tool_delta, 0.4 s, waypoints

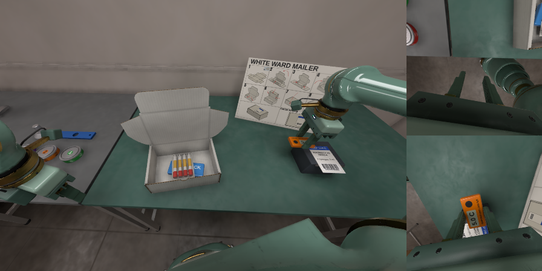R 356 370 311, 1 100 0, 7 0 100, 41. L -333 352 118, 0 100 1, 97 0 -24, 40. Base. Head -16 48. Camera 503, 0 74 67, 100 0 0

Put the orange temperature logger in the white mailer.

R662469500501501490495 L500500500 B500500500 E501500
